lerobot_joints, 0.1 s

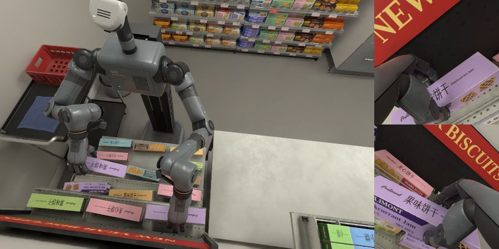R joints 50 36 -38 127 30 -106 62, 543 -54 505, 13 1 -99, 99 5 13, 47, tips 18 16 123, 27 80 125, 6 79 125, -15 79 121. L joints 37 40 -4 100 34 -89 24, 668 325 483, 11 -4 -99, -99 -6 -11, 46, tips 17 -15 124, 26 -77 125, 6 -77 124, -15 -77 121. Torso joints 774. Base. Camera 662 366 1254, -44 -7 -89, -18 98 1
{"right_j1.pos": 50.4, "right_j2.pos": 36.3, "right_j3.pos": -37.7, "right_j4.pos": 127.1, "right_j5.pos": 29.8, "right_j6.pos": -105.9, "right_j7.pos": 61.9, "right_grip.pos": 49, "right_thumb_x.pos": 17.7, "right_thumb_y.pos": 15.9, "right_thumb_z.pos": 123.4, "right_index_x.pos": 26.5, "right_index_y.pos": 79.6, "right_index_z.pos": 124.8, "right_middle_x.pos": 5.6, "right_middle_y.pos": 79.0, "right_middle_z.pos": 124.6, "right_ring_x.pos": -15.4, "right_ring_y.pos": 78.6, "right_ring_z.pos": 120.7, "left_j1.pos": 37.5, "left_j2.pos": 40.0, "left_j3.pos": -4.1, "left_j4.pos": 100.2, "left_j5.pos": 34.2, "left_j6.pos": -89.1, "left_j7.pos": 24.0, "left_grip.pos": 48, "left_thumb_x.pos": 16.9, "left_thumb_y.pos": -15.0, "left_thumb_z.pos": 123.5, "left_index_x.pos": 26.3, "left_index_y.pos": -77.2, "left_index_z.pos": 124.7, "left_middle_x.pos": 5.6, "left_middle_y.pos": -77.3, "left_middle_z.pos": 124.1, "left_ring_x.pos": -15.2, "left_ring_y.pos": -76.6, "left_ring_z.pos": 120.6, "t1.pos": 774.3, "forward.pos": 0.0, "left.pos": 0.0, "turn_left.pos": 0.0}

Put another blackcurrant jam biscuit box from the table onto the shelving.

{"right_j1.pos": 50.4, "right_j2.pos": 36.3, "right_j3.pos": -37.6, "right_j4.pos": 127.2, "right_j5.pos": 29.9, "right_j6.pos": -106.0, "right_j7.pos": 62.0, "right_grip.pos": 33, "right_thumb_x.pos": 19.8, "right_thumb_y.pos": 31.7, "right_thumb_z.pos": 120.6, "right_index_x.pos": 25.6, "right_index_y.pos": 70.2, "right_index_z.pos": 123.8, "right_middle_x.pos": 5.6, "right_middle_y.pos": 74.9, "right_middle_z.pos": 123.7, "right_ring_x.pos": -16.4, "right_ring_y.pos": 77.3, "right_ring_z.pos": 120.6, "left_j1.pos": 34.4, "left_j2.pos": 39.3, "left_j3.pos": -3.8, "left_j4.pos": 101.7, "left_j5.pos": 33.6, "left_j6.pos": -85.6, "left_j7.pos": 22.8, "left_grip.pos": 32, "left_thumb_x.pos": 17.8, "left_thumb_y.pos": -30.7, "left_thumb_z.pos": 121.4, "left_index_x.pos": 25.5, "left_index_y.pos": -68.3, "left_index_z.pos": 123.4, "left_middle_x.pos": 5.6, "left_middle_y.pos": -73.0, "left_middle_z.pos": 123.2, "left_ring_x.pos": -15.3, "left_ring_y.pos": -74.4, "left_ring_z.pos": 120.5, "t1.pos": 774.3, "forward.pos": 0.1, "left.pos": 0.0, "turn_left.pos": 0.0}
